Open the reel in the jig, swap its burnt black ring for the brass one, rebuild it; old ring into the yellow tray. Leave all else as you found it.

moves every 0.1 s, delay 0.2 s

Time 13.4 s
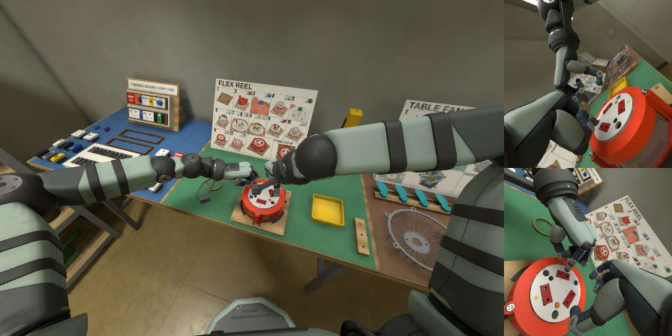C546 R515602330500600500480500598036t512506595i513573595m505537563r491534556e577524285 L503606333552585506416553490000t517463567i514460605m505463562r491466555e402559290

hold
R501499498 L500499498
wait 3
R500508499 L501504499501500499500
R500516499 L502509499
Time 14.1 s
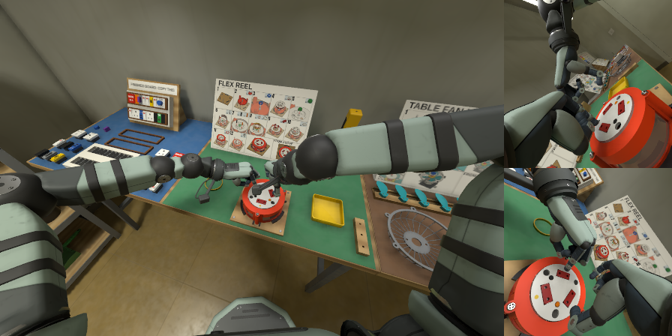C546 R515602330500600500480500598036t512506595i513573595m505537563r491534556e577523285 L503606333552585506416553490000t517463567i514460605m505463562r491466555e402559290

R500518499 L502511499
R500515499500500501500 L501509499
R500509498 L501507498
R500504498 L501506498
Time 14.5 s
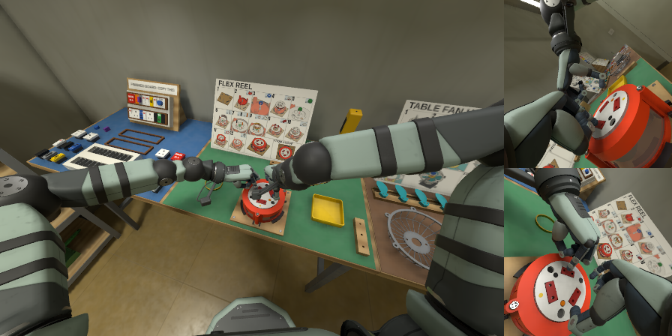C546 R515607330500600500480500598036t512506595i513573595m505537563r491534556e576525287 L504609333553585506416553490000t517463567i514460605m505463562r491466555e402561290

hold
L500505499
hold
Li500502499
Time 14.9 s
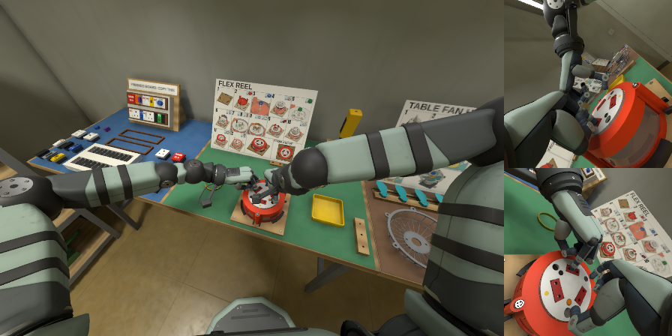C546 R515610330499600500480500598036t512506595i513573595m505537563r491534556e576527289 L504611333554584507416554491000t517463567i514458605m505463562r491466555e403562291

Li500503499
hold
Li500501500
Li501503499
Li501504499
hold
R501503500 L501506498
R502509500 L501510498i500504498
R502513500499500499500 L500511498
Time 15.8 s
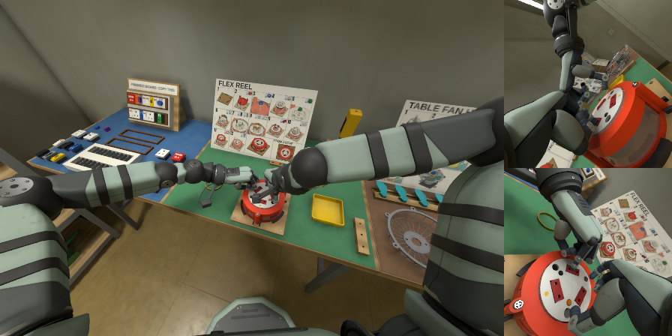C546 R515610330499600500480500598036t512506595i513573595m505537563r491534556e575527289 L504611334554584507416554491000t517463567i515458605m505463562r491466555e402562291

R501512500 L500511498
R500507500500500500500 Li500502499
hold
R501503500
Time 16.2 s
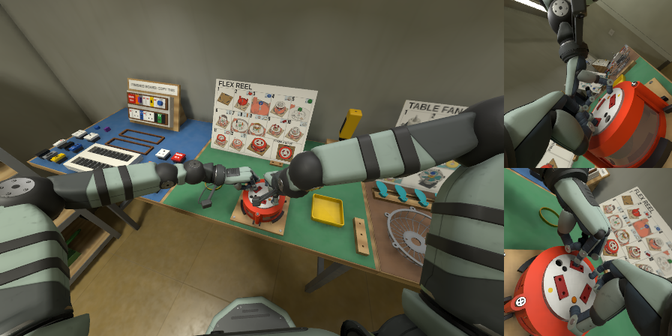C546 R516614331500600499480501598036t513506595i513573595m505537563r491534556e575529292 L504611334554584507417555491000t517463567i514459605m505463562r491466555e403562291

Rt500503500i500496500
Rt500505500i500494499m500500498r500500499
Rr500500498
Rt501505500m500500498
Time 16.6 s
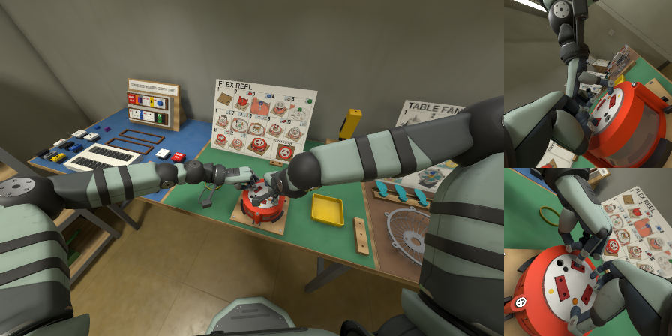C546 R515615331500600499480501598036t512506594i512572595m505537563r491534556e574529292 L504611334554584507417555491000t517463567i514459605m505463562r491466555e402562292

R501502499i501496500m500500498r500501498
hold
Rt500505500
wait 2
R501501499
R501500499
R501499500
R502498500
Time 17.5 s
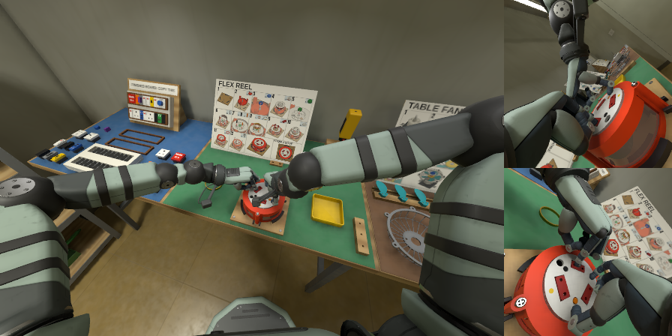C546 R515614331500600500480500598034t513507594i513571595m505537559r491535553e574529292 L504611334554584507417555491000t517463567i514459605m505463562r491466555e402562291

hold
R502498499
hold
R501499500i500494499
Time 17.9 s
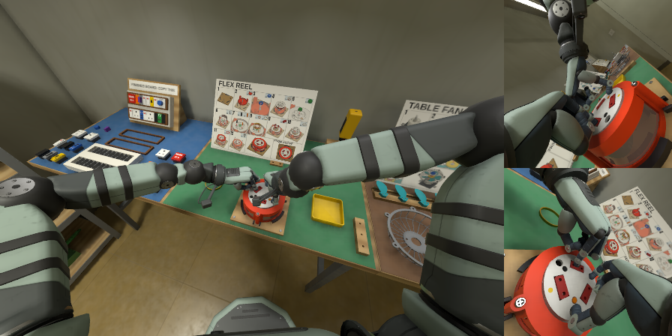C546 R516614331500600500480501598034t513508594i513571595m505537559r491535553e575529291 L504611334554584507417555491000t517463567i514459605m505463562r491466555e403562291

R501499500t500504500i500493499
Rt500505500m500500499r500500499
R501498500t499507499i500492498
Ri500491498r500500499
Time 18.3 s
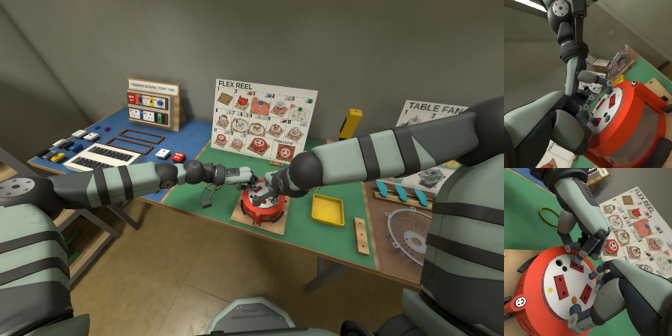C546 R516614331500600499480501598034t513508594i513571595m505537559r491535553e575528291 L504611334554584507417555491000t517463567i514459605m505463562r491466555e403562291

Rt500508499m500500499r500500499
Rt500509499i501491498
Rt500509499i501494499m500500499r500500499 Li500502499
R501498501t500513494i501492495m500500499 Li500501499
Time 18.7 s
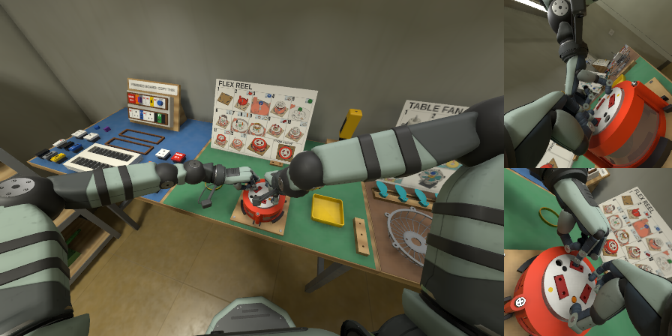C546 R516613330500600499480501598028t513510594i513564594m505537558r491535551e575528291 L504611334554584508417555491000t517463567i514459605m505463562r491466555e403562291

Rt500514493i501493495
R500498502t500514493i501494496m500500499r500500499 Li500501499
Rt502516494i501494498 Li500500499
Rm500500499
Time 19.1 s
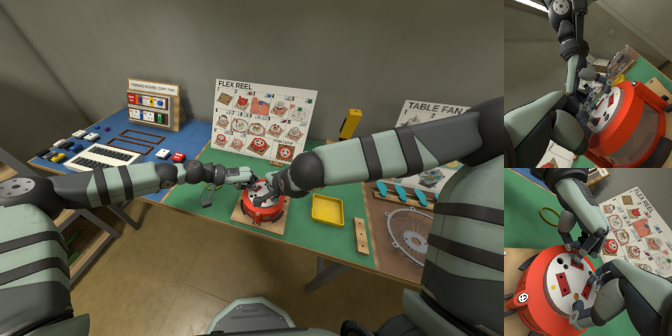C546 R516613330501600499480501598020t513514592i515556589m505537557r491535551e575528291 L504611334554584508417555491000t517463567i514459605m505463562r491466555e402562292

R500500501500500500500t501515495 L500500501500500500500
Rt501515495i500498500r500501499 Li500499500
Rt501514495m500500499
R499500504t501513495i500498500
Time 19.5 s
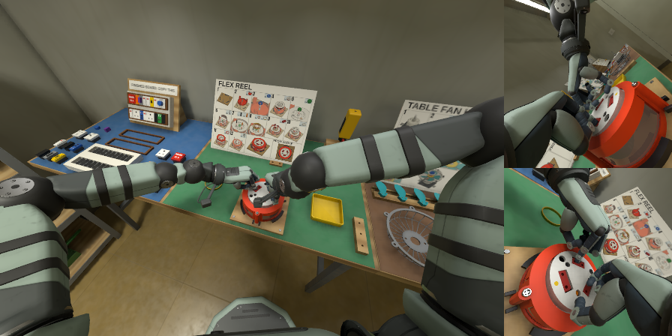C546 R516613329501600499479501598013t514518591i516551588m505537556r491535550e575528291 L503610335554584508417555491000t517463567i515460604m505463562r491466555e402562292

Rt501513494i500498499r500500499
Rt501513493m500501499 L500502500i499497500
Rt500514493i500498499 Li499496501
Rt500514493
Li499495501
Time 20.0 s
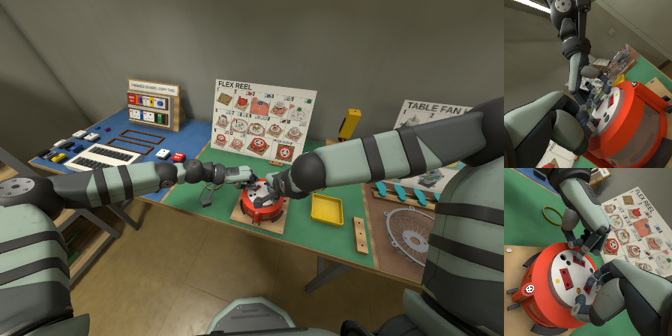C546 R516613329501600499479502598009t515522591i516548587m506537555r491535548e575528291 L503610335554584508417555491000t517463567i514460604m505463562r491466555e402562292

Rt500508496i499504502m500499501r500500501
Rt499495501i498515507m500500502r500499504
Rt498486503i497522507m500500503r500499505 Li499495501
Rt498487502i497520505m500499507r500499505
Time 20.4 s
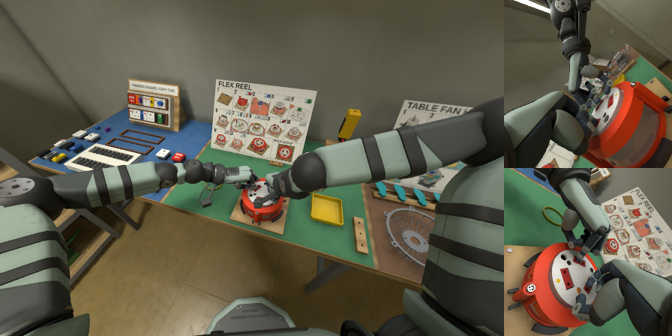C546 R516613329501600499479502598009t515522592i516550588m506537555r492535549e575528291 L503610335554584508417555491000t517463567i514459605m505463562r491466555e402562292

Rt498488500m500499506r500499504
Rt498489500i499509503
R501498497t499494501i500507503r500500501
R501496498t499494501i500507503
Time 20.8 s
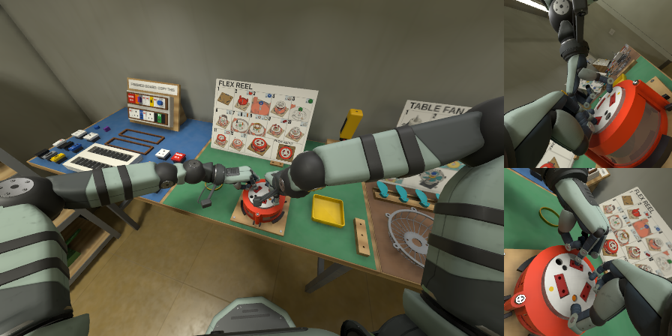C546 R516613330501600499480501598033t513508594i512570594m506536562r492534555e575528290 L504611334554584508417555491000t517463567i514457605m505463562r491466555e402562291

R500494500i500503501
R499492501t500501500i500498499
R498493503501501501500t500506500i500494500
R497497504t500503499i500498499
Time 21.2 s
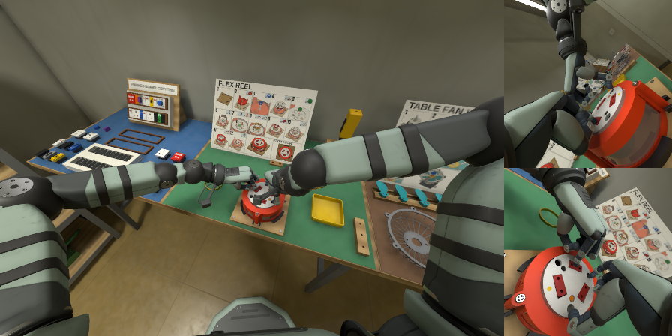C546 R516611330501600499480501598042t512502595i512577597m505536562r492534555e575527289 L504611334554584508417555491000t517463567i514457605m505463562r491466555e402562291

R498499503i500499499
R499500501
hold
R500500500501500501500 Li500497500
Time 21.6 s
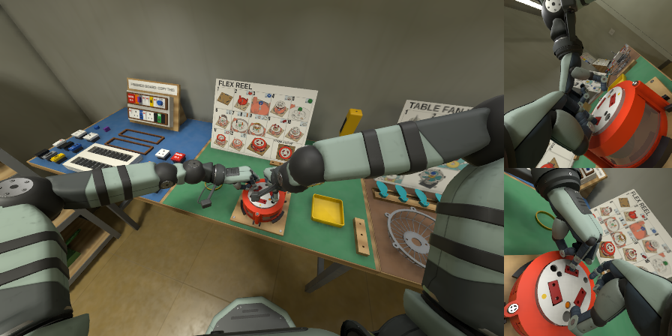C546 R515610331500600500481500598037t512506595i512573596m505536562r492534555e575527289 L504611334554584508417555491000t517463567i514457605m505463562r491466555e402562291

hold
Li500498500
hold
R501504497500500499500 L500504499499500501500
R502509495 L500507498
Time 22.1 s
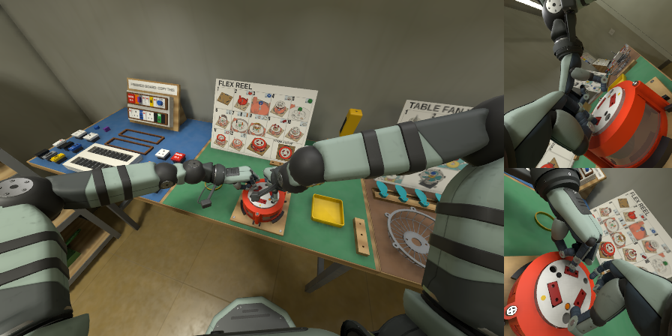C546 R515610332499600501481499598037t512505595i512573596m505536562r492534555e575527289 L504611334554584508417555491000t517463567i514457605m505463562r491466555e402562291

R502511496 L500510498498500502500i499497500
R501509498499500500500 L501512498
R501506500 L501512498498501502500
hold
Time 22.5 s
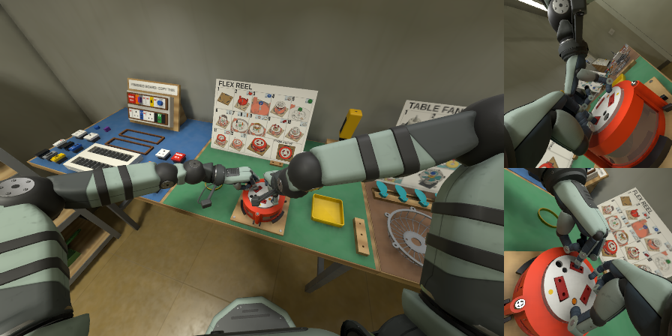C546 R515614331500600501481500598037t512505594i512573596m505536562r492534555e574528291 L504611334554584507417554490000t517463567i514455606m505463562r491466555e403562291

Rt501500501 L501512499i500501499
hold
Li500502499
Ri501499498
Ri501495496 Li500503499
hold
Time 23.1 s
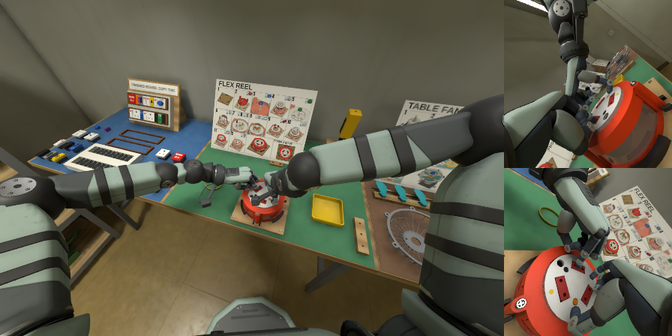C546 R515614331500600500481500598037t512505595i512573596m505536562r492534555e574528292 L504611334554584506417555491000t517463567i513454606m505463562r491466555e403562292

Rt500503500i500498500 Li500504499
Rt500506500i500496501m500500499r500500499 Li501504498
Rt500508499i500495500m500500498r500500498 Li501505498
Rt501507499 Li501506497
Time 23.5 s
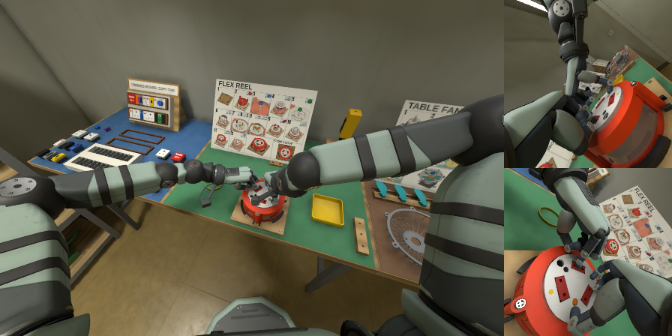C546 R515614331500600500481501598036t512505595i513570592m505536562r492534555e574528292 L504611334554584506417555491000t517463567i513454606m505463562r491466555e403562292

Rm500500498r500500498 Li501507497
Rt501505500 Li501508497
hold
Li501507497
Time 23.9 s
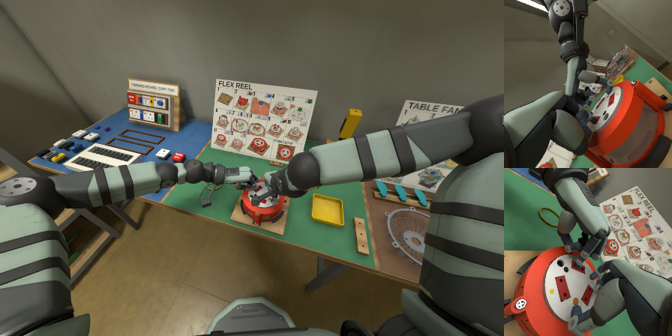C546 R515614331500600500481500598034t512507594i512571593m506536560r492534553e574528292 L504611334554584507417555491000t517463567i514455606m505463562r491466555e403562292

Li501507497
Li501507497
R501501499 Li501507497
R501500499 Li501507497
R501499499
R501498499t500506500i501493499m500500499 Li501506497
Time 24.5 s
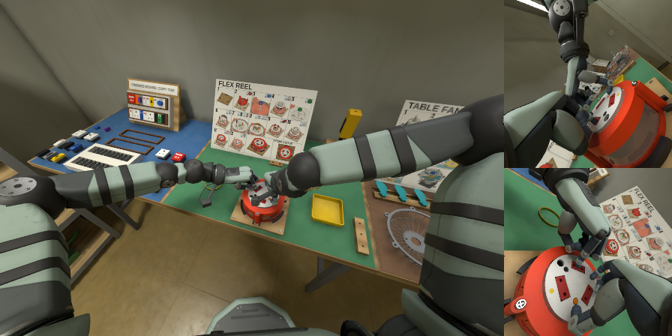C546 R515614331500600500481500598034t512507594i512571593m506536559r492534553e574528292 L504611334554584507417555491000t517463567i514457605m505463562r491466555e403562292

R501498499 Li501506497
R501498499t500507500i501492499r500501499 Li501506497
Rt500508500i502491498 Li501506497
R501499500 Li501506497
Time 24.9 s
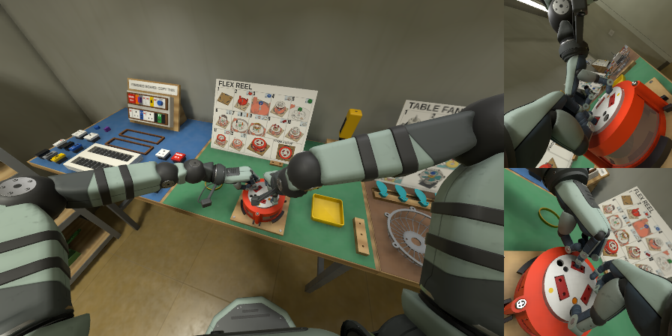C546 R515613331500600500481500598034t513507594i512571593m506536559r492534553e574528291 L504611334554584506417555491000t517463567i514457605m505463562r491466555e403562292

R501499500t500509499i502489497m500500499r500500499 Li501506497
hold
Rt500511499i501488497r500500499 Li501506497
Li501506497
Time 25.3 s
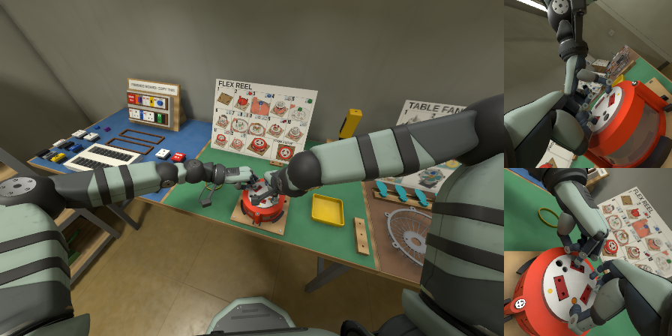C546 R515613331500600500481500598033t513508594i513571593m506536558r492535551e574528291 L504611334554584506417555491000t517463567i514457605m505463562r491466555e403562292

R501499499t500513498i501486496m500501499r500500499 Li501506497
Li501506497
Rt500514498i502485496m500500499 Li501506497
Li501506497
R501499500t500516497i502483495m500500499r500501499 Li501505497
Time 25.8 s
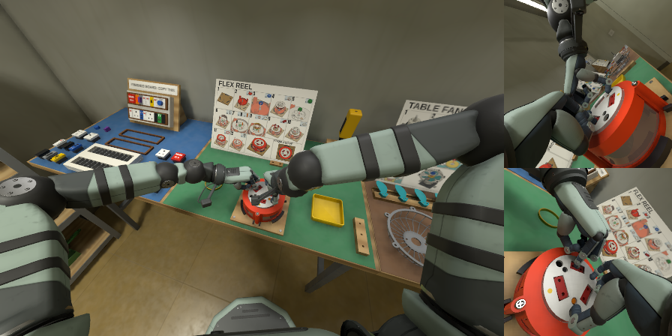C546 R515613331500600500481500598034t513508595i512571593m506537557r492535550e574527291 L504611334554584506417555491000t517463567i514457605m505463562r491466555e403562292

hold
Rt501518497i503482495m500500499
hold
Rt500519496i503481494m500500499r500500499
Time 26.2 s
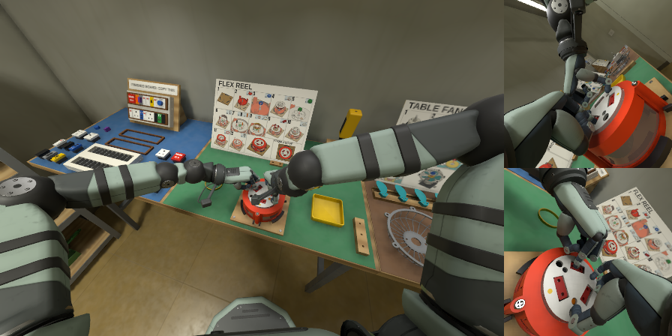C546 R515613331500600500481500598034t512508594i512571593m506537556r492536549e574527291 L504611334554584506417555491000t517463567i514457605m505463562r491466555e403562292

hold
Rt501521496i503479494m500501499
R501499499
Rt501522495i503478492m500500499r500500499
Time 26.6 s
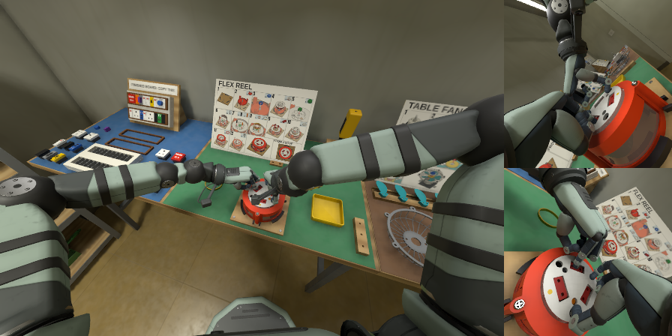C546 R515613331500600500481500598034t512508595i513571593m506537555r492536548e574527291 L504611334554584506417555491000t517463567i514457605m505463562r491466555e403562292

hold
R500499500t502523494i504476491m500500499
Li501505498
L500513498i501505498
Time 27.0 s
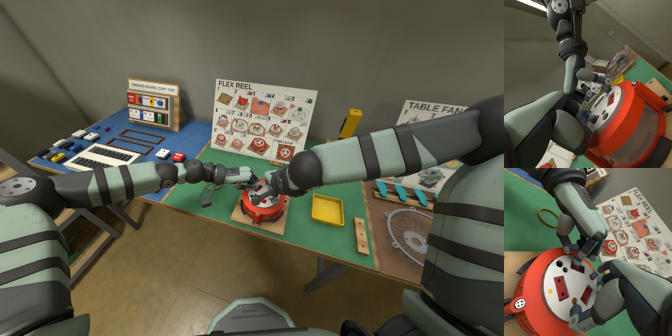C546 R515613331500600500481500598034t512508595i512571593m506537554r492536548e574527291 L504611334554584506417555491000t517463567i514457605m505463562r491466555e403562292

Li501505498
hold
R501499500
hold
hold
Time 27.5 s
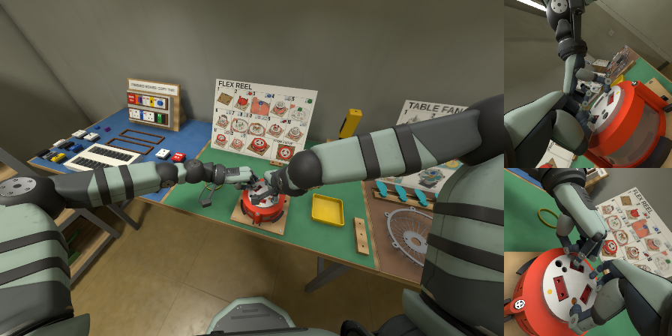C546 R515612331500600500481500598034t512508595i514571594m506538553r492536547e574527291 L504611334554584506417555491000t517463567i514457605m505463562r491466555e403562292

R500499500 Li501504498
Li501504498
Li501504498
Li501504498
R501498500 Li501504498
Li501504498
Li500504498
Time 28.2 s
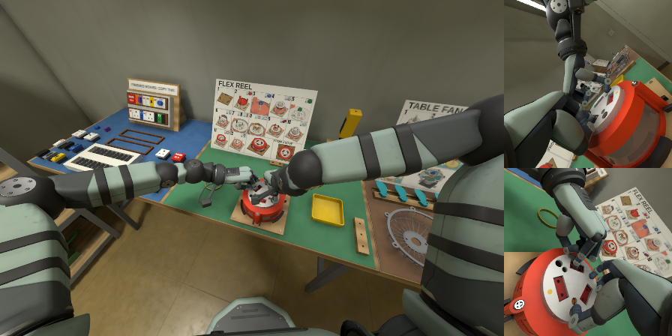C546 R515612331500600500481500598034t512508595i514571594m506538553r492536547e574527291 L504611334554584506417555491000t517463567i514457605m505463562r491466555e403562292

Li500504498
Li500504498
R500498499 Li501504498
Li501504498
Li501504498
hold
Li500504498
hold
hold
R500497500t503524495i502476491m500500499r500501499
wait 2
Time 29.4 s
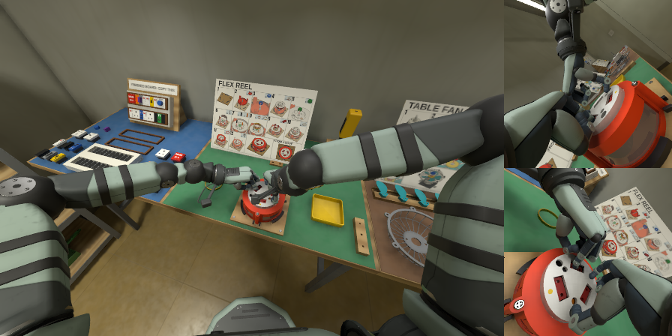C546 R515612331500600499481501598034t512508595i514571594m506538553r492536547e574527290 L504611334554584506417555491000t517463567i514457605m505463562r491466555e403562291

hold
R502498500 L500506498
R503499500502501500500 L500498498
R503499499 L501488499
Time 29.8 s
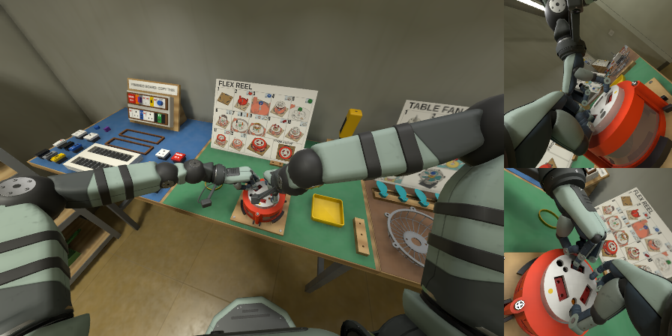C546 R515612331500600499480501598034t512508595i513570594m506538552r492536547e574527290 L504611334554584506417555491000t517463567i514457605m505463562r491466555e403562291

R502499498502500500500 L499479499i500502499
R501498499501497500500 L488473502500499501500i500501499
R501498500501494500500 L475473504500498502500i500498501
R500499500501492501500 L463479507500497504500
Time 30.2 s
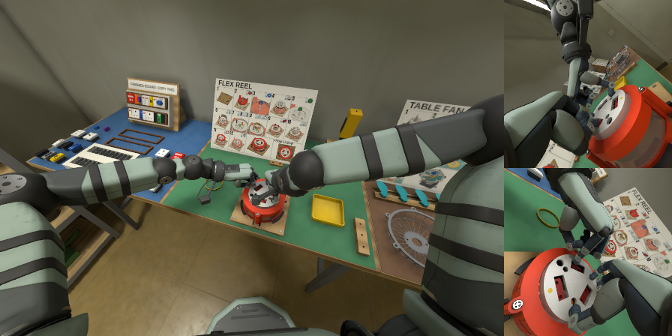C546 R516612330500600501481500598034t513507595i512570594m506538552r492536547e574527289 L503607333553585505416553490000t517463567i515462604m505463562r491466555e402558290

R500499501501492500500 L455486509500497504500i499496501
R500500500500495500500 L452489510499497504500i500498501e483497481
Rt500519496i503483494 L451489510499497505500i500499500e486497483
R500500499t500507500i501494499 L451488510499497505500
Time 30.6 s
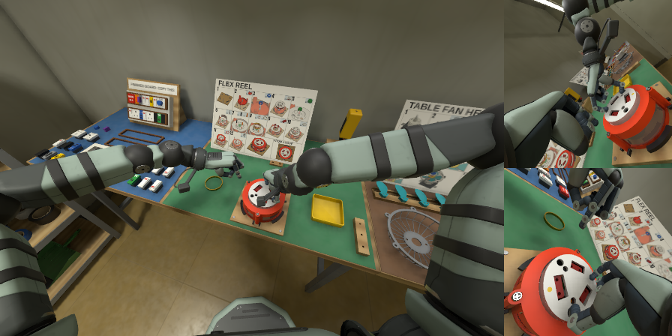C546 R516612331500600501470499596034t514507595i512570594m506538552r492536547e578529289 L488598337548587507414549487000t517463567i515461604m505463562r491466555e395553282

Rt500500501i500500501 L455489509499498504500
R501497499t501499501i500501501 L473493505500499503500
R501494499
R501489499t500499501i500502501m500500501
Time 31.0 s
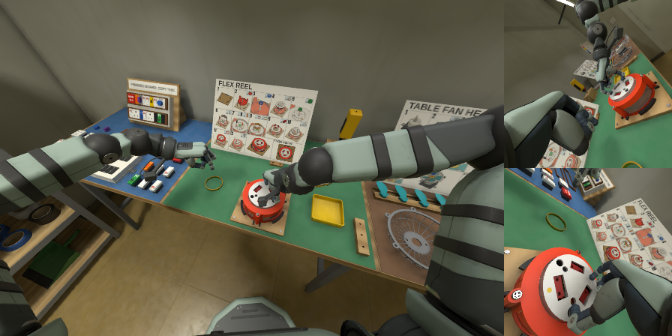C546 R516612331500600501469499595034t514507595i512570594m506538552r492536547e579529289 L467593342543590508412543482000t517463567i515460604m505463562r491466555e390551274

R503483499500501500500t499499500i500503502m500499504r500499504e506497494
R514474502501504502500t498499500i500503502m500500505r500497505 L501499499
R528469506501508505500m500500505r500498506
R543474511501513508500t499499500m500500505r500499505
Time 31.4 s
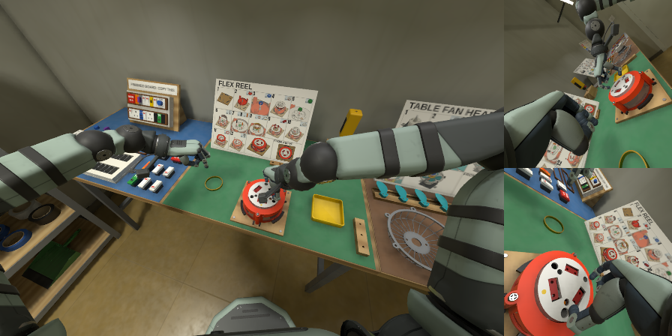C546 R516608331500600501470499595036t514506596i512572596m506537554r492536547e580527287 L465593343541591508411542482000t517463567i515460604m505463562r491466555e389551273

R555481516501516510500i500501500m500500504
R559485517501517511500m500499503r500500502
R559486517502518511500m500500502
R558486517502518511500r500500501
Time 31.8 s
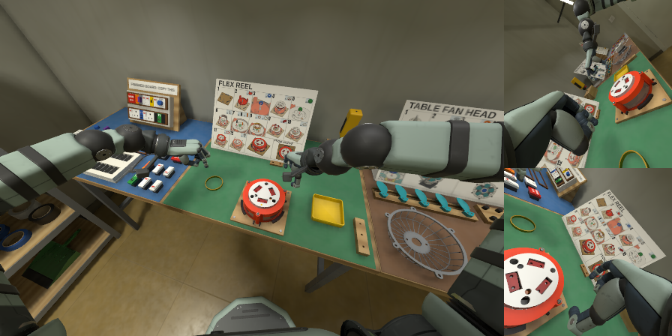C546 R533596336489599503487495599038t513505596i512574597m506537560r492534554e597530277 L465592343541591508411542482000t517463567i515460604m505463562r491466555e390551274

R558485516502518511500e529528479
R558485516501518511500
R557486516501518511500
R557486516502518511500
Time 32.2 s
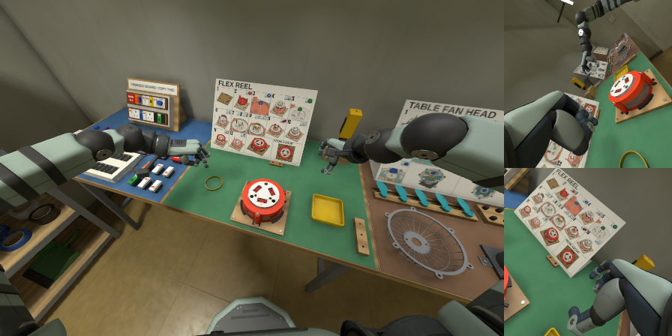C546 R558590344474596511515493599038t513505596i512574597m506537562r492534555e612541265 L465592343541591508411542482000t517463567i515460604m505463562r491466555e389551274

R557485516502518511500
R558485516501518510500
R553486515501516510500
R532492509501510506500
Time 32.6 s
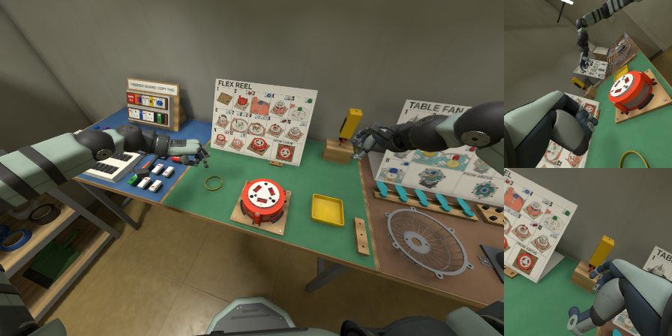C546 R582584351462590521542496591039t513505596i512574597m506537562r492534555e619549258 L465592343541591508411542482000t517463567i515460604m505463562r491466555e389551274

R511497502
hold
hold
hold
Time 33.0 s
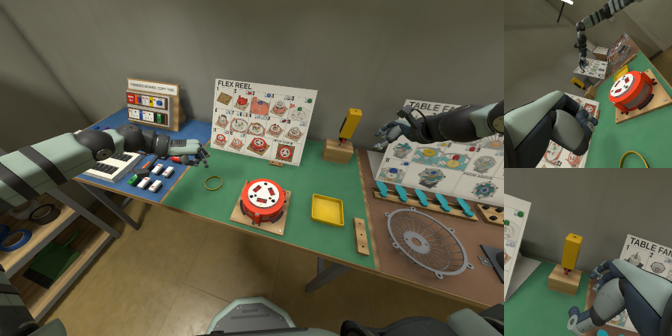C546 R597581356458586528556500583039t513505596i512574597m506537562r492534555e619551257 L465592343541591508411542482000t517463567i515460604m505463562r491466555e389551274

R499499499
R498499499
hold
hold
R499499499
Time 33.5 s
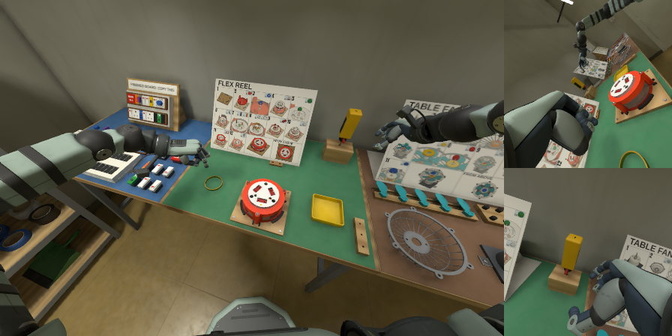C546 R597581356458586528556499583039t513505596i512574597m506537562r492534555e619551257 L465592343541591508411542482000t517463567i515460604m505463562r491466555e389551274

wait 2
Rt500499500i500501501m500500501
Rt500497504i501504505m499500510r500499504
Rt501491507i503509507m498512529r499501521
Rt502488506i505511506m498531539r498523542
